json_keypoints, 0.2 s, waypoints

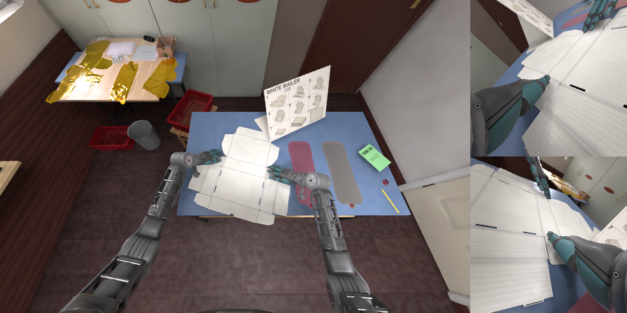R 460 -252 775, -9 0 -100, 75 66 -7, 29, tips 55 104 74, 27 142 99, 4 154 100, -18 145 97. L 557 146 776, -7 1 -100, -75 66 6, 29, tips 55 -104 74, 28 -142 99, 4 -154 102, -18 -145 97. Base. Head 0 64. Camera 222 0 1587, 44 0 -90, 0 -100 0
{"right": {"points": [470.7, -251.8, 895.0, 441.5, -267.8, 777.1, 478.2, -235.3, 773.8], "thumb": [55.3, 103.9, 74.1], "index": [26.5, 141.9, 99.1], "middle": [4.3, 154.1, 100.4], "ring": [-17.9, 145.0, 97.5]}, "left": {"points": [565.9, 145.4, 896.1, 538.5, 162.5, 777.9, 575.3, 129.8, 775.0], "thumb": [55.5, -103.5, 74.3], "index": [27.6, -141.9, 99.1], "middle": [4.4, -153.7, 102.0], "ring": [-17.8, -144.9, 97.2]}, "base": [0.0, 0.0, 0.000], "head": [-0.001, 1.115]}

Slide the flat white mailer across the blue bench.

{"right": {"points": [460.3, -239.6, 892.9, 431.6, -256.3, 775.2, 467.8, -224.8, 771.7], "thumb": [55.2, 103.9, 74.1], "index": [26.7, 142.7, 96.7], "middle": [4.4, 152.8, 102.9], "ring": [-18.0, 145.1, 97.3]}, "left": {"points": [531.3, 164.9, 894.9, 503.1, 181.5, 777.0, 539.3, 149.7, 773.7], "thumb": [55.5, -103.6, 74.2], "index": [27.0, -143.1, 97.9], "middle": [4.4, -152.7, 103.2], "ring": [-18.1, -144.7, 97.2]}, "base": [0.0, -0.3, 0.000]}
